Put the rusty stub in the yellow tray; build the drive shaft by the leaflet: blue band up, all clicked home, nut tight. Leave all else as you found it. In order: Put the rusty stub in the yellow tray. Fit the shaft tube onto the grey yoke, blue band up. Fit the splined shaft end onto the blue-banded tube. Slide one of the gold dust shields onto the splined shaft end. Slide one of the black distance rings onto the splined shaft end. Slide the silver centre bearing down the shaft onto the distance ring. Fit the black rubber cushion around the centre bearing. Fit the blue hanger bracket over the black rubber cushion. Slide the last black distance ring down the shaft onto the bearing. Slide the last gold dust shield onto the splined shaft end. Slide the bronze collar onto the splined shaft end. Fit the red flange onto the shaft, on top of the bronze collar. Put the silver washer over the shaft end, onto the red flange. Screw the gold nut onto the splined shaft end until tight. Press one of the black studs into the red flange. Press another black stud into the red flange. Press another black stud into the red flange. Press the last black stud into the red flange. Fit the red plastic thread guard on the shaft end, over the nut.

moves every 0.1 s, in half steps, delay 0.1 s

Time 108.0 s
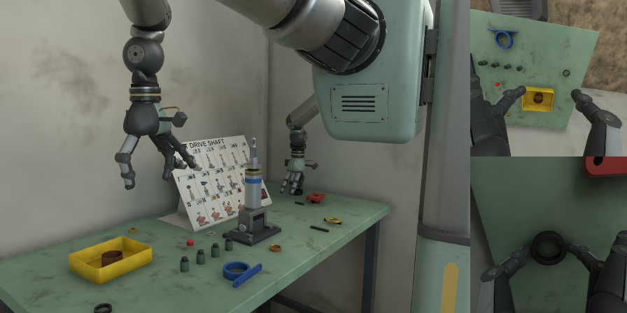C509 R571598644500600500446500416053t500463645i523602630m500535646r477602630e593488580 L458536431500600500442500419074t500547645i523397629m500455647r477400632e464442360

Rt500503499i500496503m500494499r500496503
Ri500495504r500495504
Rm500496500r500496503
Rt500504500i500495504m500496500r500494504
Ri500494504r500494504
R500494498m500496499
R500484498
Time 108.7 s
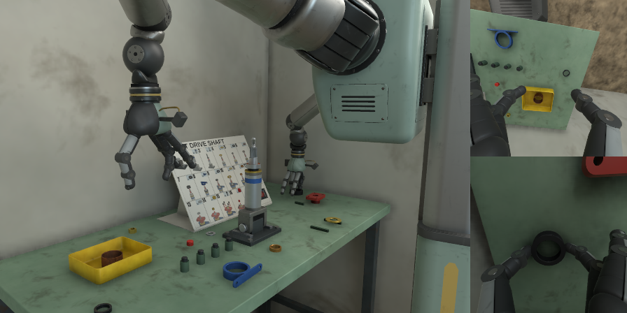C509 R571598644500600500446500416051t500465645i523594636m500533647r477593636e593488580 L458536431500600500442500419074t500547645i523397629m500455647r477400632e464442360

R498470494
R494450475500498498500
R483434457
R474426438500498500500
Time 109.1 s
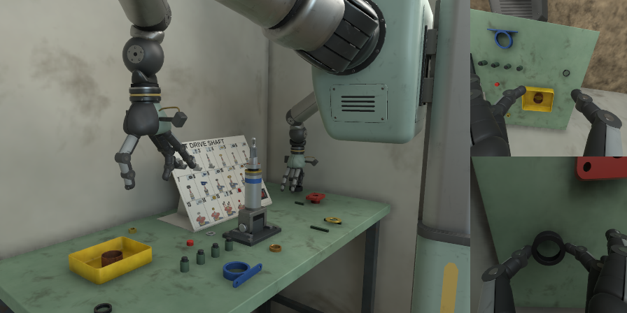C509 R571593642500600500446500416050t500465645i523592637m500533646r477592637e597483581 L458536431500600500442500419074t500547645i523397629m500455647r477400632e464442360

R471428428500498500500
R468430423498496500500
R466432421
R466432419498498500500
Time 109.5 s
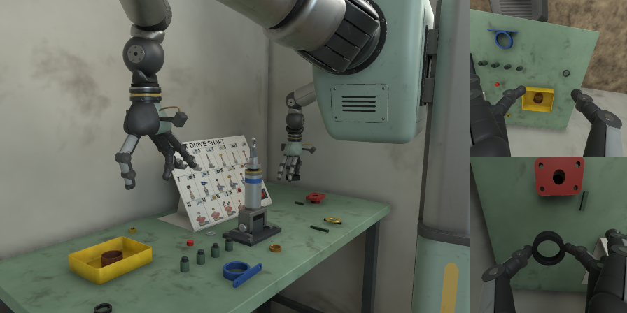C509 R563576626500600500449500414049t500465645i523592637m500533646r477592637e615472581 L458536431500600500442500419074t500547645i523397629m500455647r477400632e464442360

R468434419500498500500
R466434417e512480497 Le498502502
R466434419498498500500e500478498
R466434419498496500500e496480500
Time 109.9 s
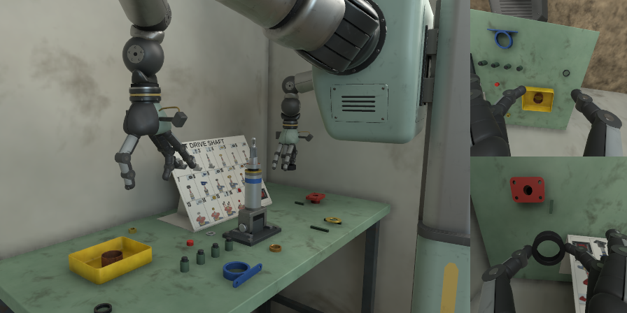C509 R557563611500600501449501414049t500465645i523592637m500533646r477592637e620469580 L458536431500600500442500419074t500547645i523397629m500455647r477400632e464442360

R466436421e488476501
R466434419498498500500e480462501
R466434419498498500500e474452500
R464432419498496500500e468448500
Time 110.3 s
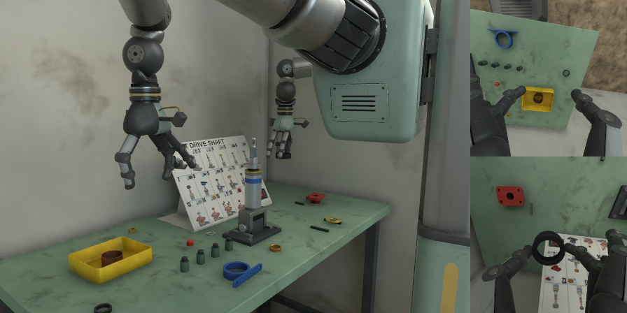C509 R549549594500600501451501413049t500465645i523592637m500533646r477592637e619463580 L458536431500600500442500419074t500547645i523397629m500455647r477400632e464443360

R466432417e464444497
R468434419498498500500e462440493
R466434419498498500500e459434489
R464434417498496500500e455424483
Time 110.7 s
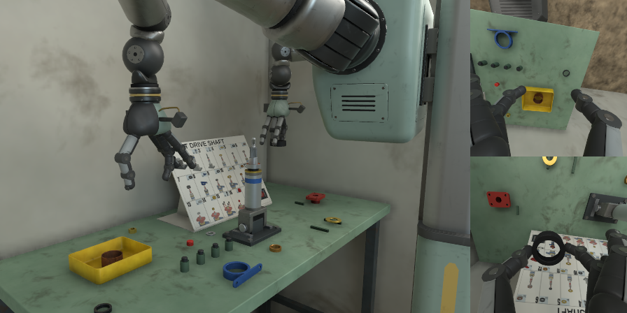C509 R541535577500600501453501412049t500465645i523592637m500533646r477592637e613451579 L458536430500600500442500419074t500547645i523397629m500455647r477400632e464442360

R466436417e451426478
R464438415498498500500e452426474
R462444413498498500500e450434472
R463452409498496500500e444446472
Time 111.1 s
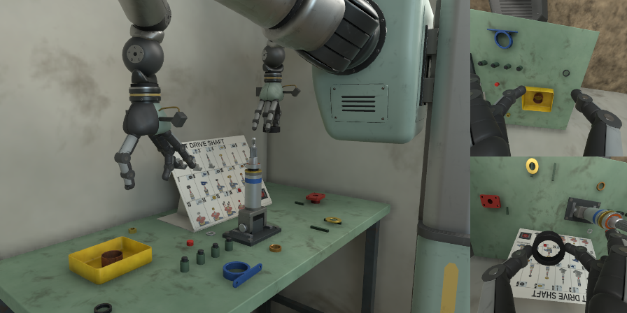C509 R534521559500600501455501411049t500465645i523592637m500533646r477592637e604435575 L458536430500600500442500419074t500547645i523397629m500455647r477400632e464442360

R461464407e438456473
R459478405e432464473
R459490403498498502500e426472473
R463504409498496502500e426480473
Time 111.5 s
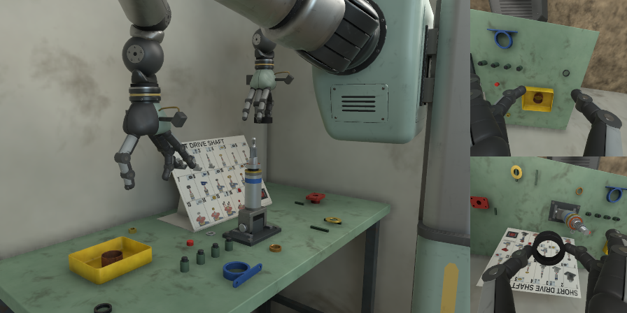C509 R523513537500600501456501410049t500465645i523592637m500533646r477592637e587423567 L458536430500600500441500419074t500547645i523397629m500455647r477400632e464442360

R470516424
R482522451498498500500
R493520479
R498512496
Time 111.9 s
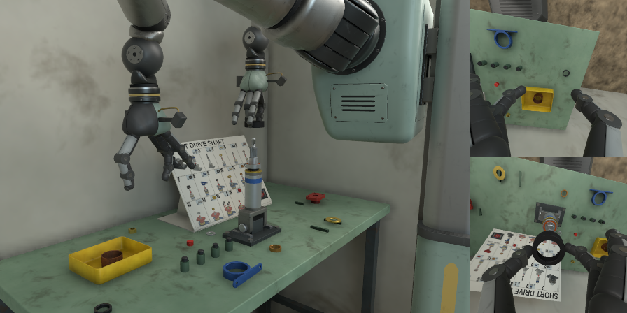C509 R517517523501600500458501409049t500465645i523592637m500533646r477592637e576422563 L458536430500600500442500419074t500547645i523397629m500455647r477400632e464442360

hold
R504498500
hold
hold
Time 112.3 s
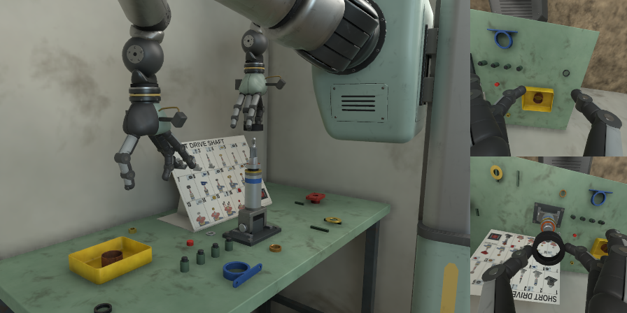C509 R517518523500600500458500409049t500465645i523592637m500533646r477592637e575422563 L458536430500600500441500419074t500547645i523397629m500455647r477400632e464442360

hold
R504500502
hold
R504500502
hold
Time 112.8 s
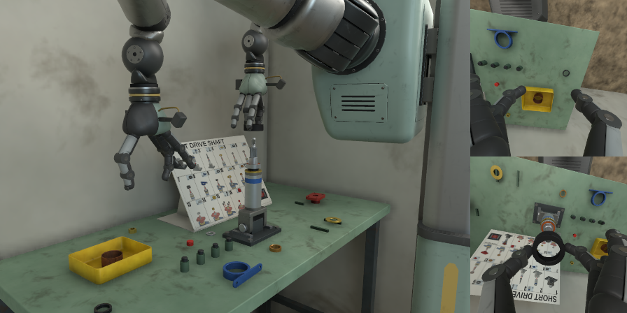C509 R517518523500600500458500409049t500465645i523592637m500533646r477592637e576423564 L458536430500600500442500419074t500547645i523397629m500455647r477400632e464442360

hold
hold
R502514498502500500500
R502532498504500500500
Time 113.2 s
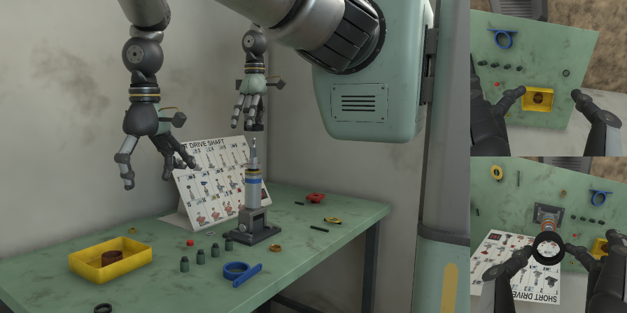C509 R517518523500600500458500409049t500465645i523592637m500533646r477592637e576423564 L458536430500600500442500419074t500547645i523397629m500455647r477400632e464442360

R502550500504500500500
R502564500
R502570500e469532506
R502568500
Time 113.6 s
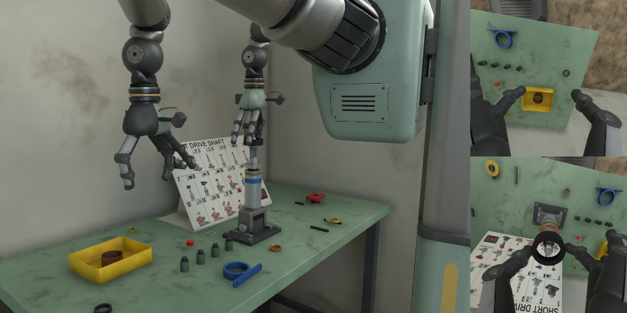C509 R517531523501600502458502409049t500465645i523592637m500533646r477592637e570427565 L458536430500600500442500419074t500547645i523397629m500455647r477400632e464442360

R502552498
R504536498t500503500m500495500r500499501
R502516500
hold
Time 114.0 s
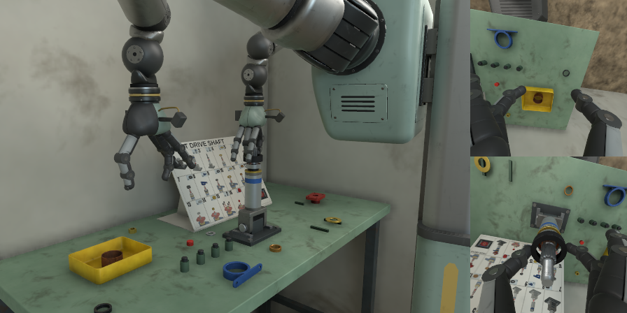C509 R517541523501600502458502409052t500464645i523592637m500535647r477592637e565434566 L458536430500600500441500419074t500547645i523397629m500455647r477400632e464443360

R502498500
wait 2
R504504500
R504508498
R504508498
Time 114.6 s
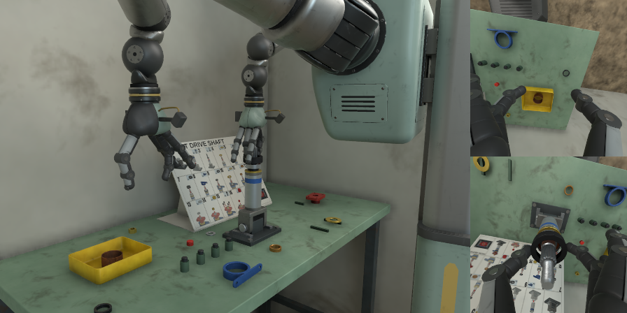C509 R518542523500600502458502409054t500464645i523592637m500535647r477591638e565434566 L458536430500600500442500419074t500547645i523397629m500455647r477400632e464443360

R502504500
R502502500
R502504500
R502508500
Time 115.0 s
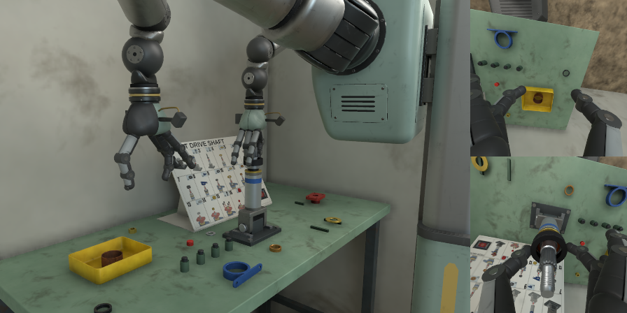C509 R518543523500600502458502409054t500464645i523592637m500535647r477591638e564435566 L458536430500600500442500419074t500547645i523397629m500455647r477400632e464443360

R502510500
R502512500
R502512500
R502508498
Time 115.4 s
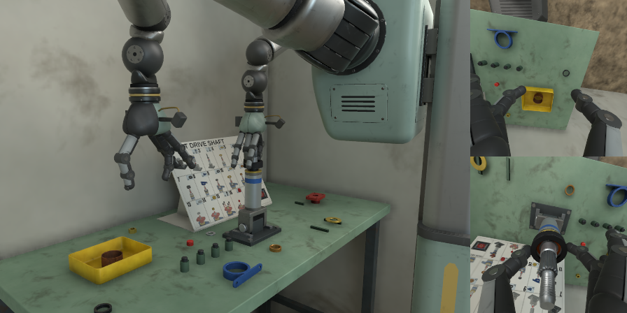C509 R518545523500600502458502409054t500464645i523592637m500535647r477591638e563437566 L458536430500600500442500419074t500547645i523397629m500455647r477400632e464443360

hold
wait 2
Rt500503500m500495500r500501500
Rt500495502i500503498m500506502r500504498
Rt500477504i500507495m500518503r500507495
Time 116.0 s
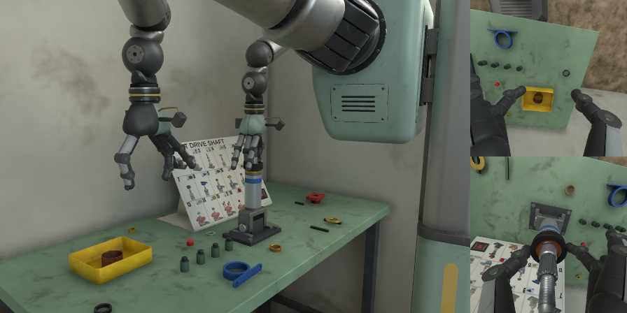C509 R518546523500600502458502409054t500463645i523592637m500535647r477593637e563437567 L458536430500600500442500419074t500547645i523397629m500455647r477400632e464443360

Rt500468501i500510493m500533500r500507494
Rt500467498m500533498
Rt500477496i500505496
R504498500t500489498
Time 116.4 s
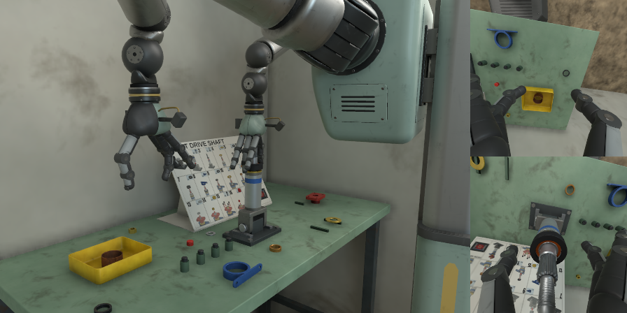C509 R518547523500600502458502409122t500431647i523602630m500570648r477597634e563437566 L458536430500600500441500419074t500547645i523397629m500455647r477400632e464443360

Rt500494498
Rt500496498
R502492500t500501499m500497500r500506495 L508504503
R502478500t500505499m500493500 L517514509
